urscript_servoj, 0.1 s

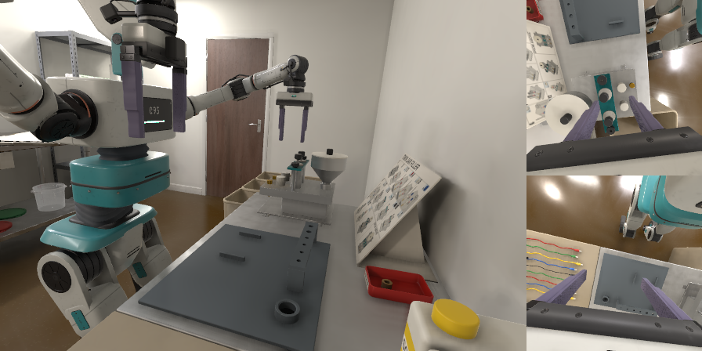R joints 144 55 -105 112 129 -107 58, 331 -252 347, 0 0 -100, 0 100 0, 128. L joints 119 43 -101 74 -72 105 -63, 519 307 292, 0 0 -100, -100 8 0, 70. Torso joints 352. Base. Camera 637 -724 394, -20 95 -24, 97 22 6
servoj([2.5088, 0.9646, -1.8311, 1.9473, 2.2575, -1.8602, 1.0158]) # right
rq_move(0) # right
servoj([2.0777, 0.7566, -1.7594, 1.2947, -1.2628, 1.8257, -1.1057]) # left
rq_move(116) # left
set_torso([0.352])
set_base([0.000, 0.000, 0.0000])

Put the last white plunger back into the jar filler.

servoj([2.1607, 0.8826, -1.7402, 1.5120, -1.2102, 1.8830, -0.9940]) # left
set_base([0.000, 0.000, 0.0003])
